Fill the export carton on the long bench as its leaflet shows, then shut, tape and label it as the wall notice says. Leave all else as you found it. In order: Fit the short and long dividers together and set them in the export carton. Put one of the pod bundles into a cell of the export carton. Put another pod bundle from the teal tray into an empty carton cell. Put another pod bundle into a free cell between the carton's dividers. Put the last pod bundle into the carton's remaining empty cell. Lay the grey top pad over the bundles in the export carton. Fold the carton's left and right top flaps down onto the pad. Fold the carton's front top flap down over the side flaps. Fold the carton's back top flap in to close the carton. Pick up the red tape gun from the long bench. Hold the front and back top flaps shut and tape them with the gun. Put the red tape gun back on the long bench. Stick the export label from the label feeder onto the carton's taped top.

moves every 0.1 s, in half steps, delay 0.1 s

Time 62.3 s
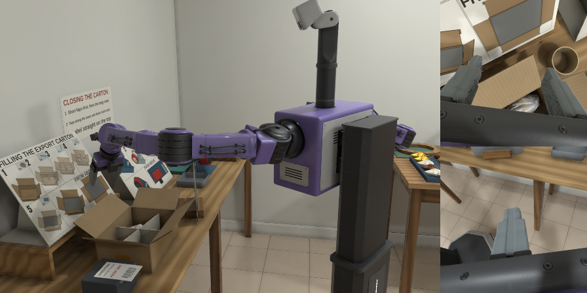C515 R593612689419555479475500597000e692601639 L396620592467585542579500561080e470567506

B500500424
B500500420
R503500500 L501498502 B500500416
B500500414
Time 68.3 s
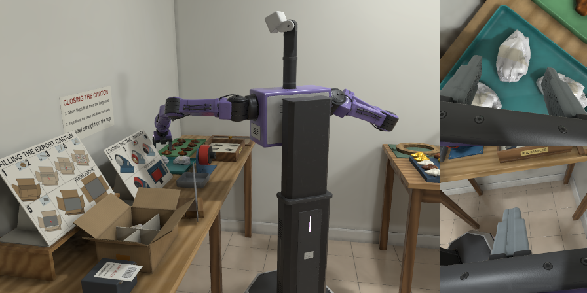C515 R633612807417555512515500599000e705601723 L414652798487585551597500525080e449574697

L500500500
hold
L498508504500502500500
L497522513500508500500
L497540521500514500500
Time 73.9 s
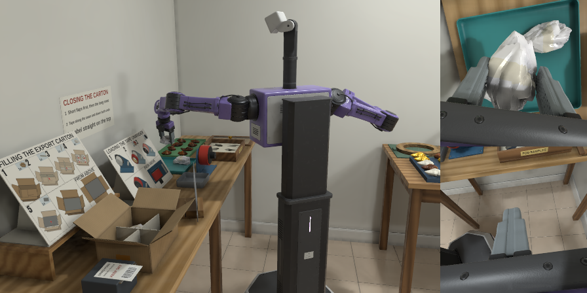C515 R633612806417555512515501599000e705601723 L425636792505595530580514441061e449566697

L545434454480570507500
L545434454480570504500
L544436453481570503500
L541438455483566501500
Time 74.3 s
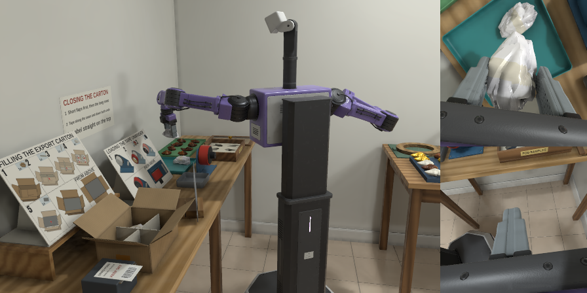C515 R633612807417555512515501599000e705601723 L433624784510598515547508412061e449561695

L538444461484560500500
L531454469487550497500
L523466478490538498500
L514478486493524498500
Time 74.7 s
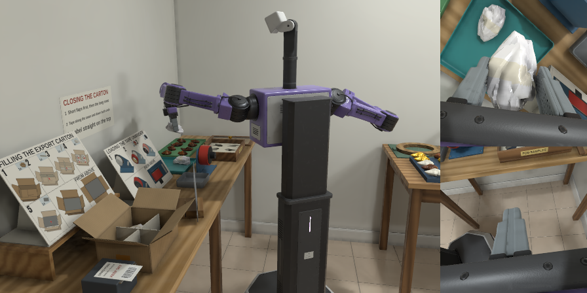C515 R633612806417555512515500599000e705601723 L438617778513599505522502402061e450558694

hold
hold
L500500500
hold
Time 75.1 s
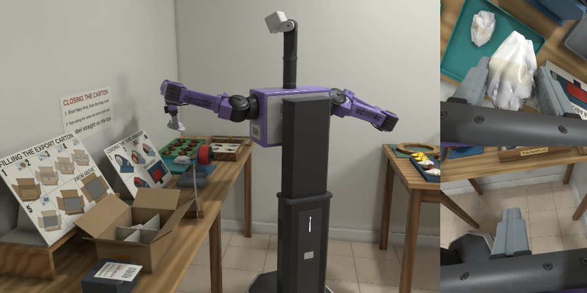C515 R633612806417555512515500599000e705601723 L439615777514599502514500401061e450557694

hold
B497500500
B489500503
B476500506
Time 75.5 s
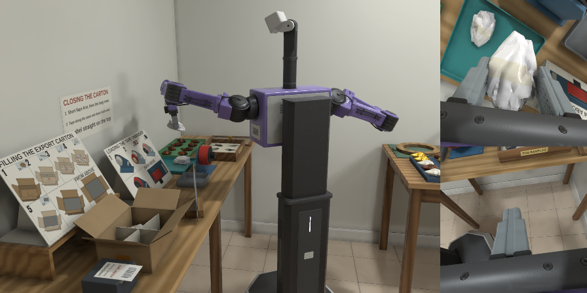C515 R633612806417555512515501599000e705601721 L439615777514599501514499401061e451557693

B463500510
B452499513
L502494490503500500500 B443499516
B436499518
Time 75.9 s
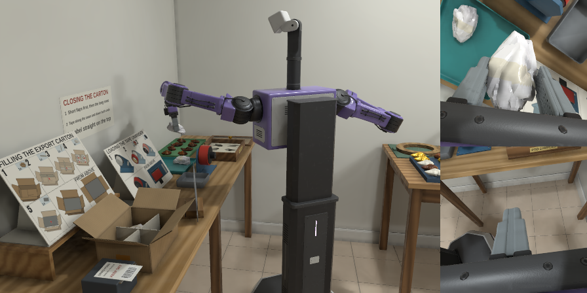C515 R634612793417555509511501599000e709601709 L441615757514599502518499402061e456557671

B432499517
B431499520
B433499519
B437499518
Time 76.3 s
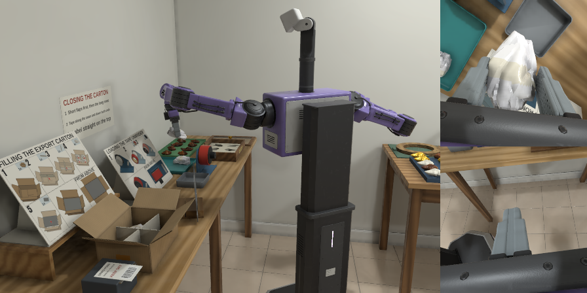C515 R637612769416555505506500600000e717601689 L447615723514599503523500403061e467557638

B443499516
B451499514
B462500510
B475500506
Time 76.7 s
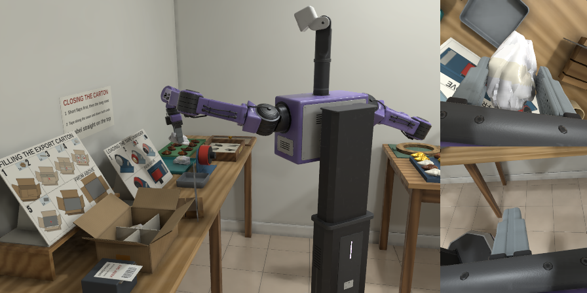C515 R641611750416555501502500600000e723601675 L453615695513599504527500404061e475557613

L500502506 B488500503
B498500506
B504500512
B507500522
